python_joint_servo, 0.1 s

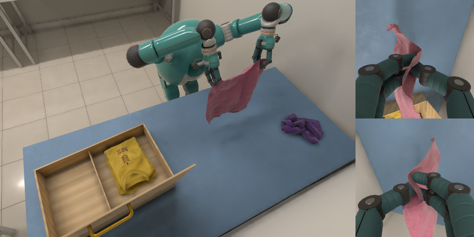R joints 149 78 -76 102 -67 96 68, 481 -173 386, 36 15 -92, -93 13 -34, 0, tips 0 -2 141, 12 5 144, -12 3 144. L joints 152 61 -77 91 -69 98 63, 498 84 394, 34 -9 -93, 93 -6 35, 0, tips 0 2 141, 12 -5 144, -12 -5 145. Torso joints 384. Base. Camera 946 -669 1030, -48 32 -82, 49 87 5
right.servo_j([2.597, 1.360, -1.319, 1.778, -1.169, 1.675, 1.179])
right.gripper.move(0.000)
right.move_thumb(0.000, -0.002, 0.141)
right.move_index(0.012, 0.005, 0.144)
right.move_middle(-0.012, 0.003, 0.144)
left.servo_j([2.646, 1.059, -1.352, 1.592, -1.208, 1.706, 1.092])
left.gripper.move(0.000)
left.move_thumb(0.000, 0.002, 0.141)
left.move_index(0.012, -0.005, 0.144)
left.move_middle(-0.012, -0.005, 0.145)
torso.move(0.384)
base.move(0.000, 0.000, 0.000)

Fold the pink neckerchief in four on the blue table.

right.servo_j([2.597, 1.363, -1.317, 1.783, -1.161, 1.680, 1.184])
right.move_thumb(0.000, 0.017, 0.129)
right.move_index(0.012, -0.012, 0.136)
right.move_middle(-0.012, -0.011, 0.136)
left.servo_j([2.646, 1.059, -1.353, 1.598, -1.201, 1.714, 1.097])
left.move_thumb(0.000, -0.016, 0.129)
left.move_index(0.012, 0.011, 0.136)
left.move_middle(-0.012, 0.013, 0.135)
